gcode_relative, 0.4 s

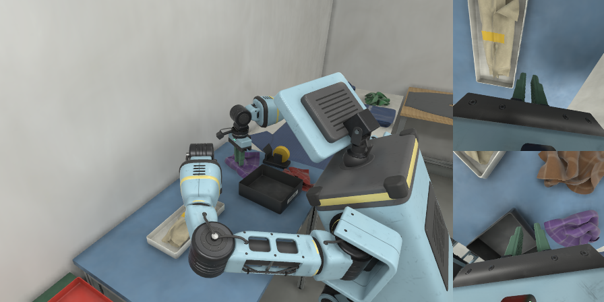R 586 -102 141, 0 1 -100, 87 -49 0, 24. L 520 232 152, -1 0 -100, -100 0 1, 12. Base. Camera 37 838 821, 47 -72 -50, -84 -54 -1

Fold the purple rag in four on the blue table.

T1 G91 G1 X8.3 Y-32.2 Z-19.8 A0.0 B0.3 C-13.1 S24.3
